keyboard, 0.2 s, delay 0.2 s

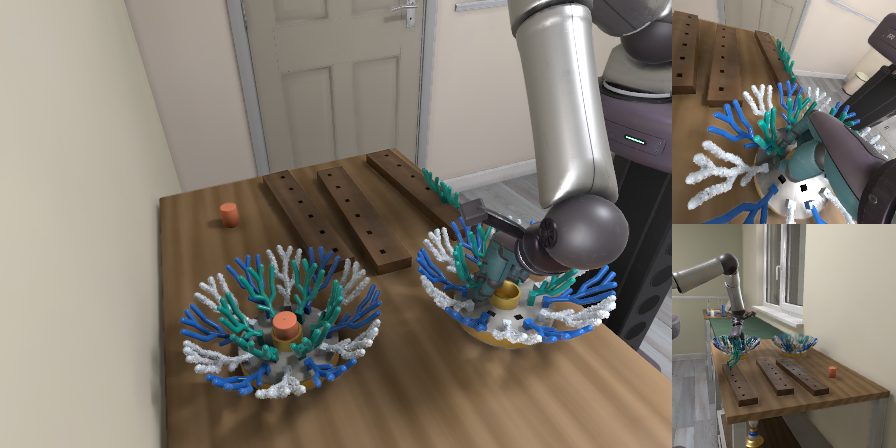R 196 463 482, -28 96 7, 28 1 96, 4, tips 16 34 124, 16 60 125, 7 45 63, -10 43 56, -22 42 51. Base. Camera 508, -3 57 82, 100 6 0

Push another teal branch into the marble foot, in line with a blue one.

> r21 z6 thumb 0 -2 0 index 0 2 0 middle 0 0 4 ring 0 -2 4 little 0 -1 4
